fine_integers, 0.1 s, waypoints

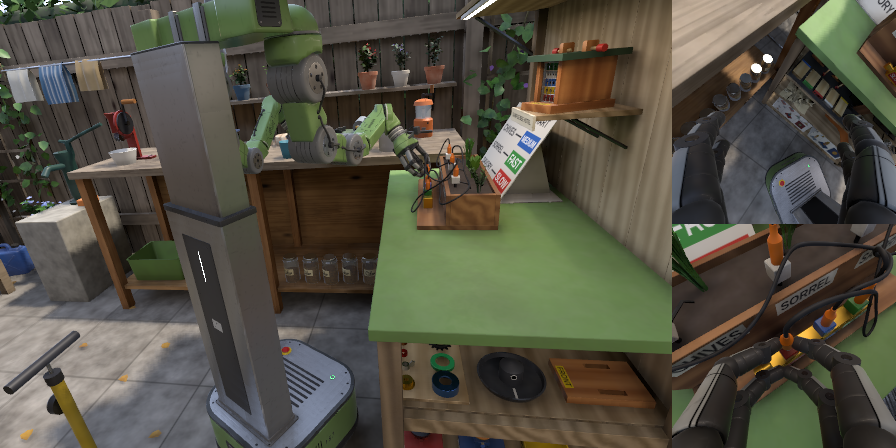R 570 -279 89, -3 -65 -76, -99 9 -4, 8, tips 18 -9 146, 18 16 147, -18 5 145, -18 -6 145. L 551 223 127, 37 -47 -80, -39 -86 32, 126, tips 18 74 147, 18 -74 147, -18 -74 147, -18 74 147. Base. Camera -602 -886 451, 69 61 -38, 63 -77 -9
57020,-27911,8856,17097,-19071,6808,839,1814,-857,14623,1842,1582,14657,-1842,463,14535,-1842,-576,14539,55092,22327,12736,26050,-4285,6441,12610,1842,7399,14658,1842,-7407,14654,-1842,-7407,14654,-1842,7406,14654,0,0,0

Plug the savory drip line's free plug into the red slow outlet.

57111,-27911,8777,17117,-19151,6732,0,1812,620,13894,1842,-722,13648,-1842,-1369,13509,-1842,1276,13544,55067,22332,12738,26057,-4306,6402,12610,1842,7401,14657,1842,-7408,14653,-1842,-7408,14653,-1842,7409,14653,-55,-19,-4
